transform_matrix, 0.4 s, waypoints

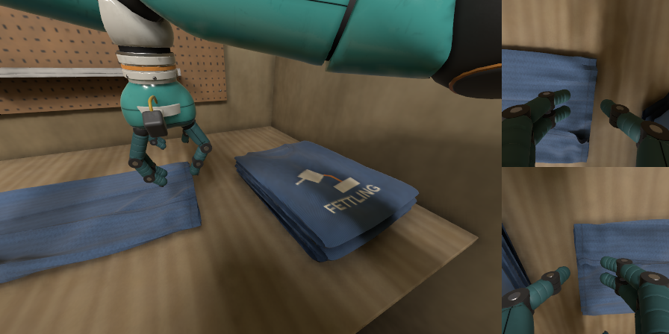R 451 136 110, 12 6 -99, -40 92 0, 37, tips 0 -28 145, 12 27 147, -12 26 147. L 599 206 114, 10 0 -100, 42 -90 4, 37, tips 0 28 145, 12 -27 146, -12 -27 146. Base. Head 1 30. Camera 199 1 265, 87 1 -50, 2 -100 0
right matrix: -0.909 -0.402 0.115 0.451 -0.398 0.916 0.055 0.136 -0.128 0.004 -0.992 0.110; gripper: 0.037; thumb: 0.000 -0.028 0.145; index: 0.012 0.027 0.147; middle: -0.012 0.026 0.147
left matrix: 0.900 0.424 0.099 0.599 0.426 -0.905 0.003 0.206 0.091 0.039 -0.995 0.114; gripper: 0.037; thumb: 0.000 0.028 0.145; index: 0.012 -0.027 0.146; middle: -0.012 -0.027 0.146
base: 0.000 0.000 0.000
head: 0.016 0.522

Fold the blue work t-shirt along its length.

right matrix: -0.901 -0.418 0.113 0.447 -0.414 0.909 0.057 0.152 -0.127 0.004 -0.992 0.109
left matrix: 0.900 0.424 0.099 0.599 0.426 -0.905 0.002 0.206 0.091 0.040 -0.995 0.113; index: 0.012 -0.026 0.146
base: 0.002 -0.009 -0.015
